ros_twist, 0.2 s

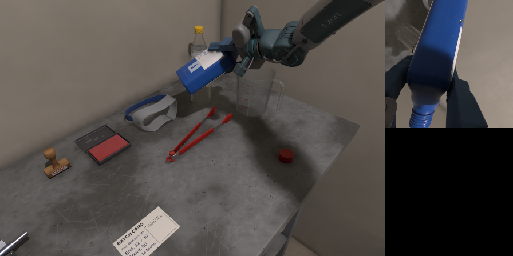R 844 -311 229, 95 -3 -31, 30 35 89, 64. Camera 357 268 548, 55 -54 -63, -72 -70 -3

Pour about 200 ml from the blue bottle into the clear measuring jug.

twist: {linear: {x: -0.011, y: -0.029, z: 0.012}, angular: {x: -0.07, y: -0.12, z: -0.38}}
gripper: {position: 0.054}
